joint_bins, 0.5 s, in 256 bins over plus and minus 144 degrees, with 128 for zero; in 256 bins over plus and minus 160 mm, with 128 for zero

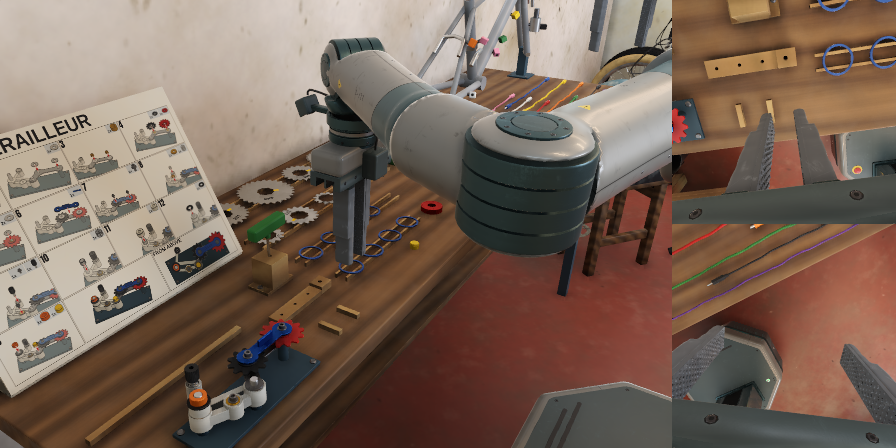R joints 121 95 -91 130 -72 114 -106, 326 -500 1009, 0 0 -100, -56 -83 0, 128. L joints 81 81 -78 121 89 -93 39, 452 471 873, 0 1 -100, -1 -100 -1, 23. Torso joints 610. Base. Camera 36 1135 1323, 49 -74 -46, -83 -55 0

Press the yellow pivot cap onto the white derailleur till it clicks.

128 128 128 128 128 128 128 255 126 116 127 135 125 128 146 45 129 128 128 128
